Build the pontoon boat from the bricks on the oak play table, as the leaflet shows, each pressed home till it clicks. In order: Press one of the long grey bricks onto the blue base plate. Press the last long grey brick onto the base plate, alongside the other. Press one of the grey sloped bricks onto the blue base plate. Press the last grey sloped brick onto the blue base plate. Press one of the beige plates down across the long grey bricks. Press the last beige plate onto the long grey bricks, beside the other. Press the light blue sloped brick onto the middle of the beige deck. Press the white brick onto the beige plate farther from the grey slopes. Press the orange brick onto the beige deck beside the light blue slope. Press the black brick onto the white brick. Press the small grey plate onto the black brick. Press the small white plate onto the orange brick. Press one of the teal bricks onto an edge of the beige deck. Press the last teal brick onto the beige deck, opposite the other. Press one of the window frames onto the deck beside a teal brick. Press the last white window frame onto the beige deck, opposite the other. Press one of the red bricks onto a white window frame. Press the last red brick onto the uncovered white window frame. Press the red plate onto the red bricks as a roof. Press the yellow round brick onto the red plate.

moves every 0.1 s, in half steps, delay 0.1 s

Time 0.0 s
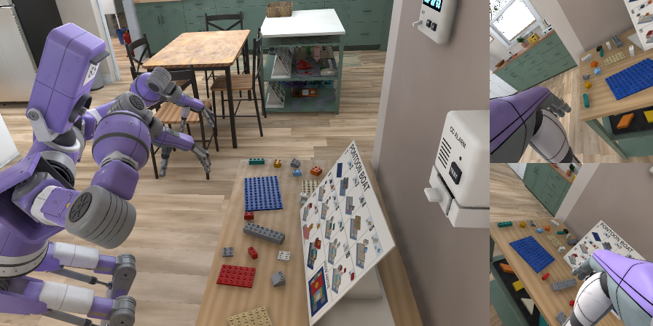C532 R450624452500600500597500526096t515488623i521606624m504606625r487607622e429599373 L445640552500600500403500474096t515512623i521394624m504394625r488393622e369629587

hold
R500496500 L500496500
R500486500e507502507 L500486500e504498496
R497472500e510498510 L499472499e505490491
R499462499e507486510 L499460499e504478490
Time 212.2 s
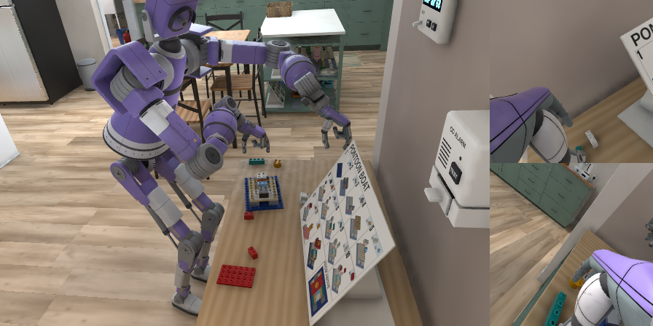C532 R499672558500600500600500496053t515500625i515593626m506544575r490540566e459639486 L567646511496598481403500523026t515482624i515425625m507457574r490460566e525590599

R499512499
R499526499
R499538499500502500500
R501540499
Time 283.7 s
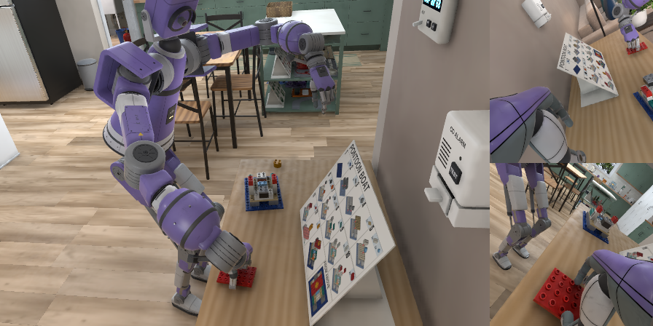C532 R482685413500600500519500598029t516516608i516578609m507544564r490542557e432606430 L557622538501600500470500596026t515482624i515425625m507456574r490460566e517574627

R501478501
R505476510
R511474524
R522474544
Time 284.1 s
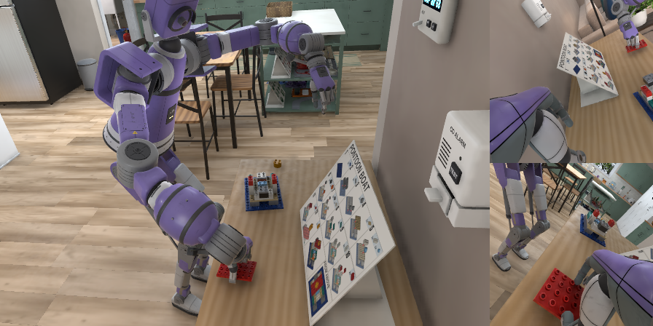C532 R484679417500600499519501598030t516516608i516578609m507545563r490542556e428603428 L557622538501600500470500596026t515482624i515425625m507456574r490460566e517574627

R531474567
R537474583500502500500
R543474595e497486494
R543470597501500499500e506486497
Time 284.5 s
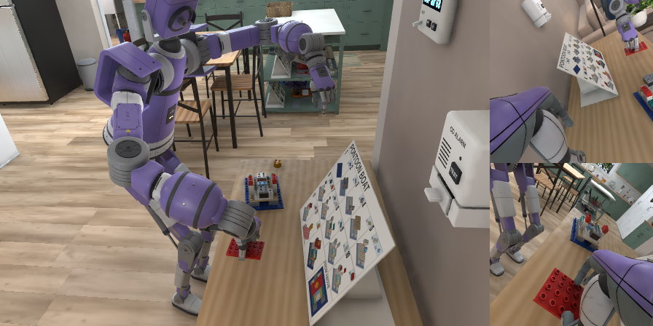C532 R493674435500600499520501598030t516516608i516578609m507545563r490542556e425601427 L556622538501600500470500596026t515482624i515425625m507456574r490460566e517574627

R542464599e511490500
R538458595501496499500e516492501
R533450594501494499500e520490502
R528446594501492499500e524490503
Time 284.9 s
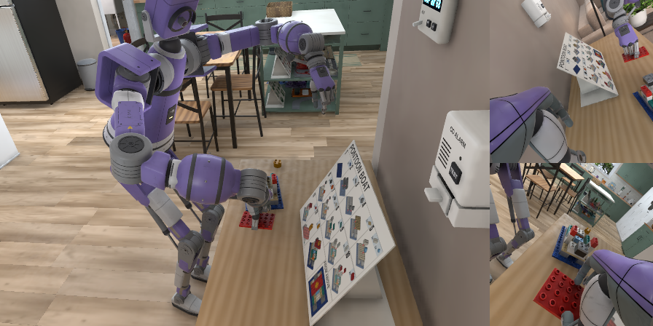C532 R500666452500600499517501598030t516516608i516578609m507545563r490542556e429599427 L557622538501600500470500596026t515482624i515425625m507456574r490460566e517574627

R522446597501490499500e528488505
R514458597501486499500e531492507
R510470604501484499500e540498513
R506484609501486501500e545506517
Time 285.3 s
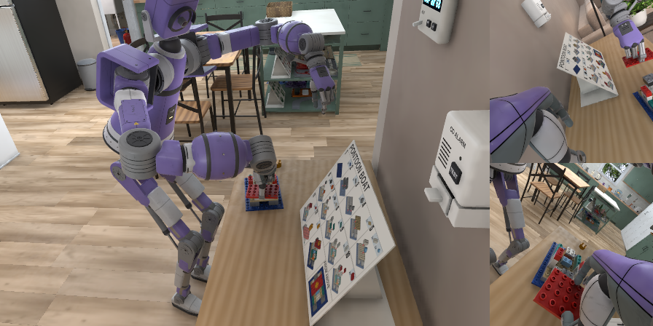C532 R504656473502600499508501600030t516516608i516578609m507545563r490542556e435597429 L557622538501600500470500596026t515482624i515425625m507456574r490460566e517574627

R503494609501486501500e550510522
R500504603501484501500
R498516588501486501500
R498524558501492501500
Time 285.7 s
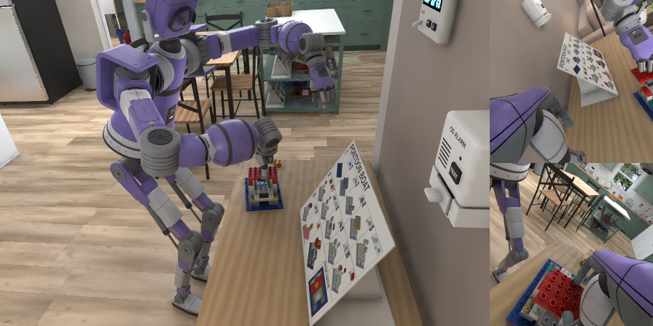C532 R504657495500600500498500600030t516516608i516578609m507545563r490542556e446600433 L557622538501600500470500596026t515482624i515425625m507456574r490460566e517574627

R498530528
R500524506
R500514500
hold
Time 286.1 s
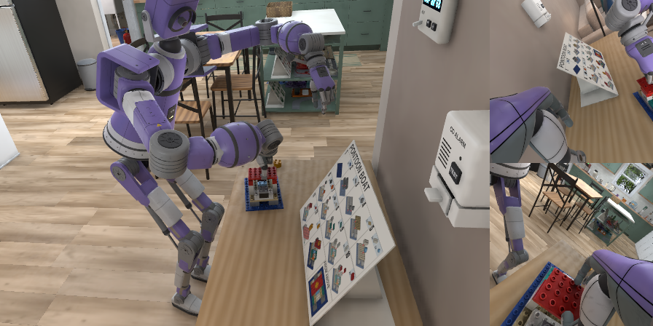C532 R504662498500600500496500600030t516516608i516578609m507545563r490542556e447603435 L556622538501600500470500596026t515482624i515425625m507456574r490460566e517574627

hold
hold
R499502499500496500500
R497506497500494500500
R499506499
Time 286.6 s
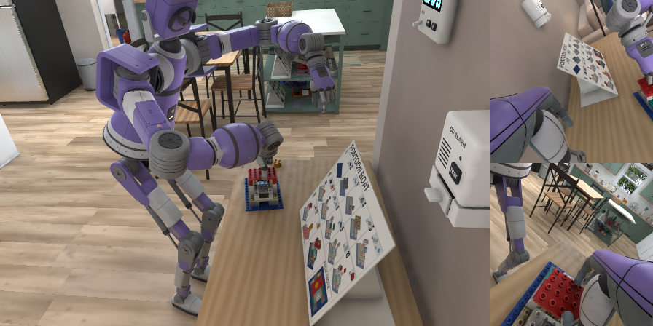C532 R503662498500600500494500600030t516516608i516578609m507545563r490542556e447603436 L557622538501600500470500596026t515482624i515425625m507456574r490460566e517574627

R500506500500498500500
R500506500
R500508500
R500512500
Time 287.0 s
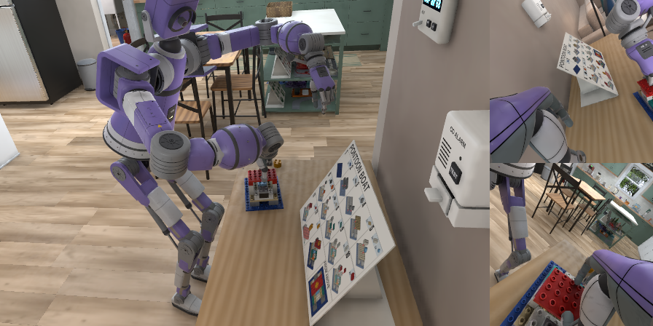C532 R504664498500600500493500600030t516516608i516578609m507545563r490542556e448604436 L557622538501600500470500596026t515482624i515425625m507456574r490460566e517574627

R500514500
R499518499
R499522499
R499518499
